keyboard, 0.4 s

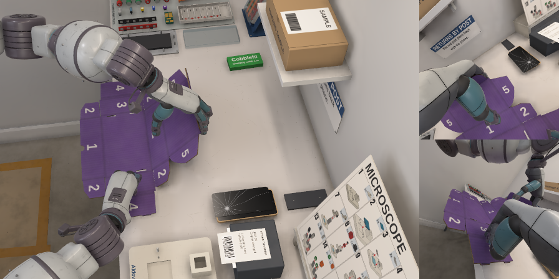R -206 1115 648, 11 89 45, 22 -46 86, 0, tips 30 54 100, 26 60 154, 8 55 93. L -76 1001 772, -9 100 -2, -98 -9 -17, 98, tips 21 0 153, 30 -121 155, 6 -116 155. Base. Camera 1132, 0 81 59, 100 0 0

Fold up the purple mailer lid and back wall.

L> a67 r41 s11 j1 z8 index 0 -2 0
